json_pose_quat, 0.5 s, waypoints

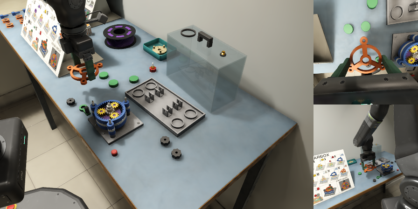R 389 165 103, 0 0 -100, 36 -93 0, 87. Base. Camera 407 -542 567, 22 70 -68, 95 -31 -1
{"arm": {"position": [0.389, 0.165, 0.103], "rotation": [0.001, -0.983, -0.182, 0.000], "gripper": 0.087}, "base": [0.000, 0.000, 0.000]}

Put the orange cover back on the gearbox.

{"arm": {"position": [0.425, 0.042, 0.117], "rotation": [-0.001, -0.983, -0.182, 0.001], "gripper": 0.077}}
